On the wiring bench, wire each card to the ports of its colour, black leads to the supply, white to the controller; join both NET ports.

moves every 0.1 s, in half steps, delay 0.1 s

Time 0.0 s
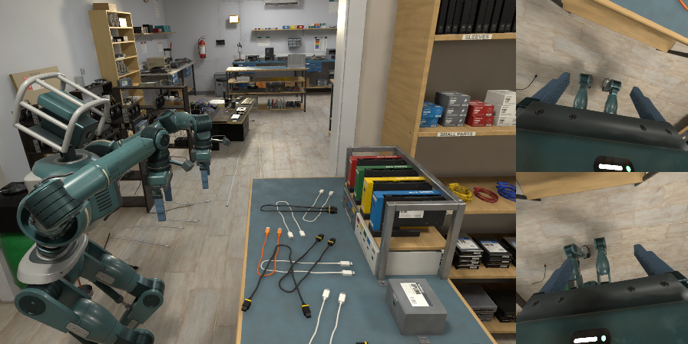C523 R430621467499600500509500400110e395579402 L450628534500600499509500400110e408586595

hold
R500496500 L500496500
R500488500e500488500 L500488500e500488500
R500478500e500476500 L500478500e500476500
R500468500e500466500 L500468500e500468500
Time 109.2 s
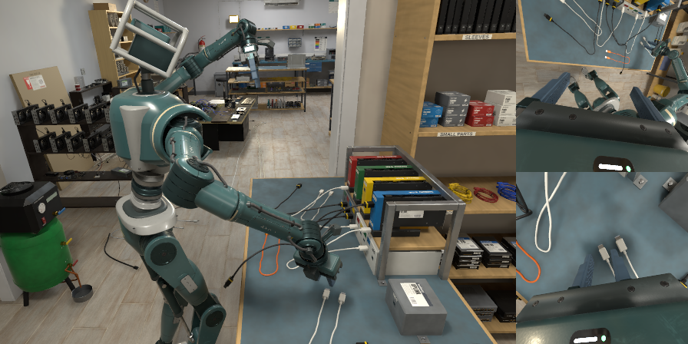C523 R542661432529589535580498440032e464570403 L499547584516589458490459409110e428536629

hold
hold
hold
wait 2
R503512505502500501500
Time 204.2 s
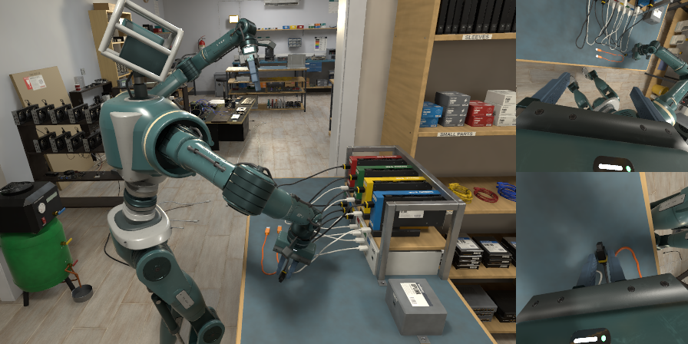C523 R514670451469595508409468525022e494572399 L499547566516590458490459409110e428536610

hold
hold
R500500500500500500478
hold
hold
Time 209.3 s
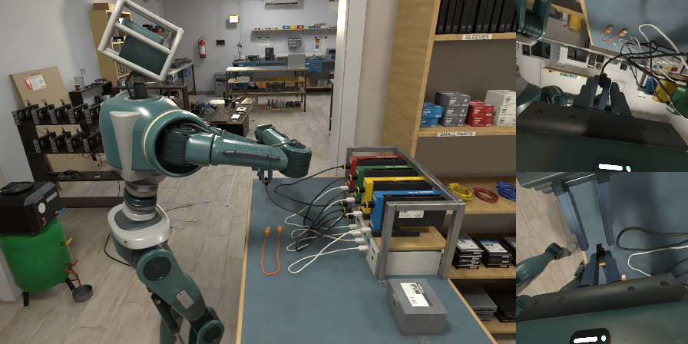C523 R505639551500598521600500502013e524583467 L506636556501520402600501501030e434600607

hold
hold
L500500500500500500470
hold
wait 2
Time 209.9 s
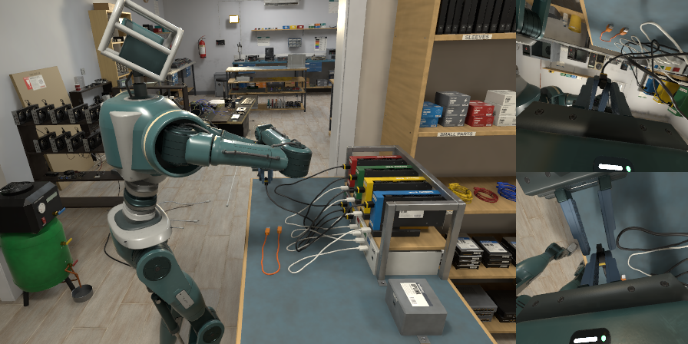C523 R505640551500598521600500502013e524583467 L506636555501520402600500501030e434600607

hold
hold
hold
hold
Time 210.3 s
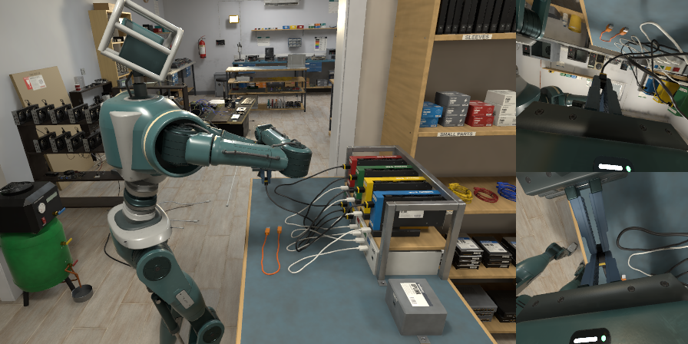C523 R505640551500598521600500502013e524583467 L506636555501520402600500501008e434600607

hold
hold
R502500501500500500517
hold
hold
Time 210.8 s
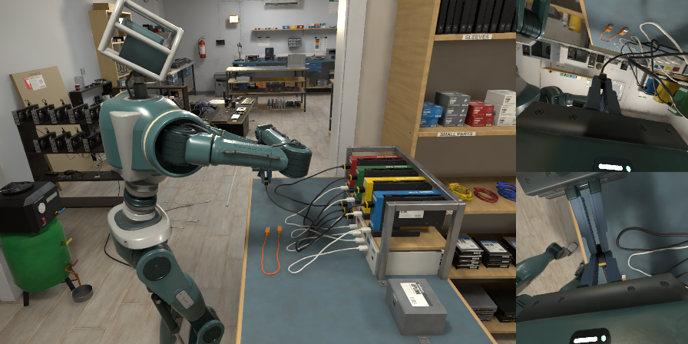C523 R505639551499598521600500502014e524583466 L506636555501520402600500501007e434600607

hold
hold
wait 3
R500500500510500501500 L502500501501490543500
R500500500520500498500 L500500500500482584500
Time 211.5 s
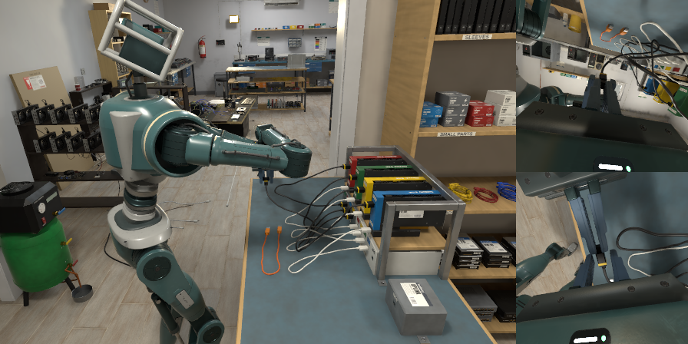C523 R505639551499598521600500502030e524583467 L506636555501520402600500501007e434600607

R500500497524500499500 L500500500500478599500
R500500500523500501500 L500500500500478599500
R500500500523500501500 L500500500500478599500
R500500500523500501500 L500500500498478601500
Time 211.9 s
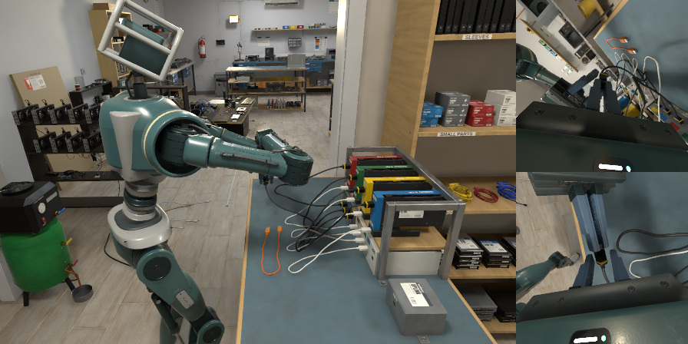C523 R505640551499593536600500502030e524586458 L506636555501521402575564514007e435597607

R500498500523500501500 L500500500498478601500e510482501
R500498500524500499500 L500500500499480594500
R500498500524500499500 L500500500500488555500
R498498499523500501500 L500500500500496518500
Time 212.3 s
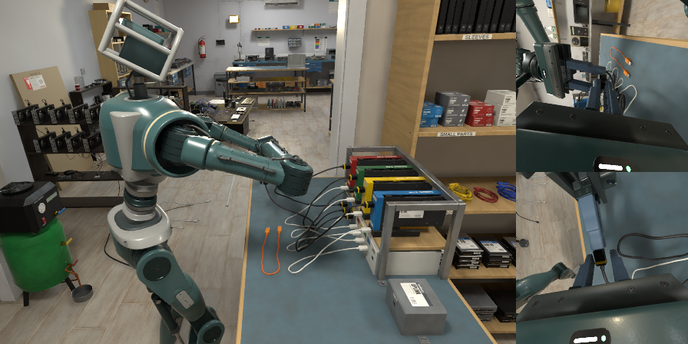C523 R505639551499585553600500502030e522589449 L506636555501520402508598520007e437594607

R498498499523500501500
R501500498521500500500
R500500497521500500500
R498498499521500500500
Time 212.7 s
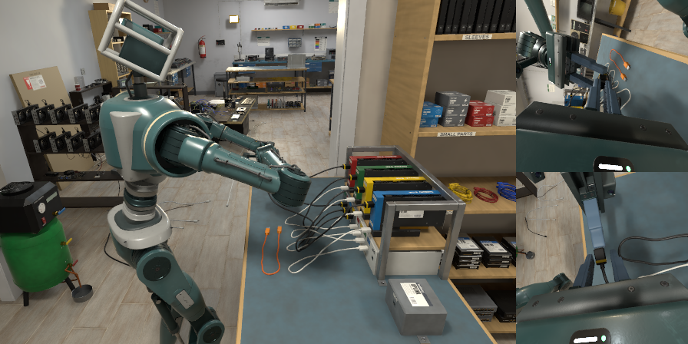C523 R504639551499575567600500501030e519592440 L506636555501520402499598520007e437594607

R500498500514500499500
hold
R500500500
hold
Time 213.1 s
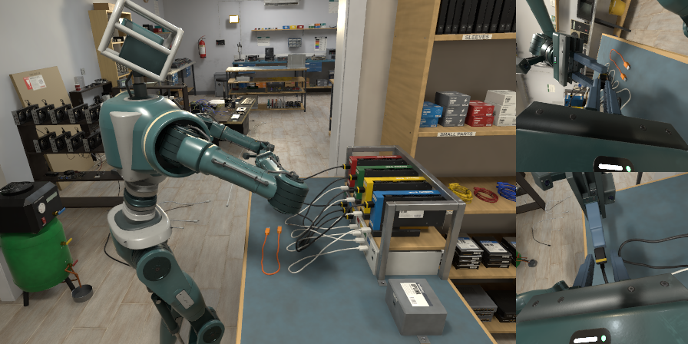C523 R504639551499567574600499501030e517594436 L506636555501520402500598520007e437594607

hold
R497498500
R496496502
hold
R499500502
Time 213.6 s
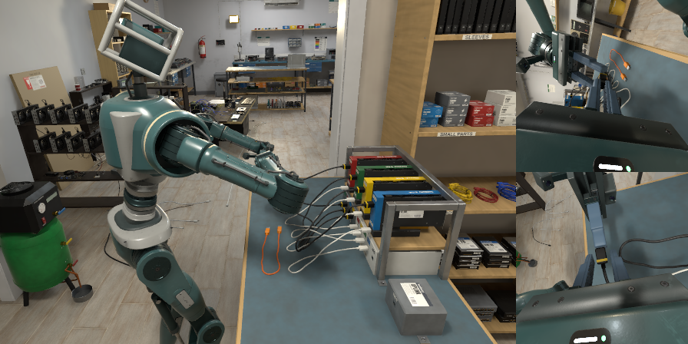C523 R504638551499567574600499501030e517594436 L506636555501520402500598520007e437594607

R500500500502500501470
hold
hold
hold
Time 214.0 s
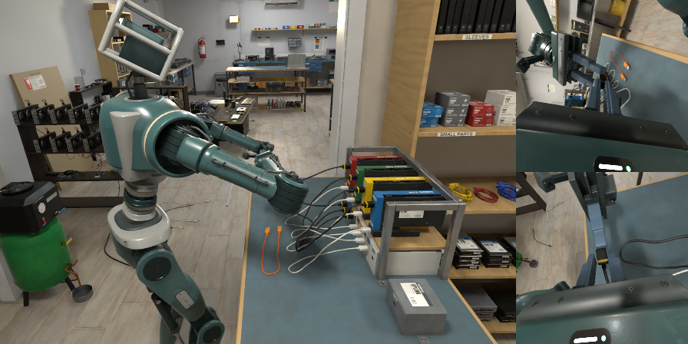C523 R504638551499567574600500501018e517594436 L506636555501520402500598520007e437594607

hold
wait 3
L500500500500500500512
hold
hold
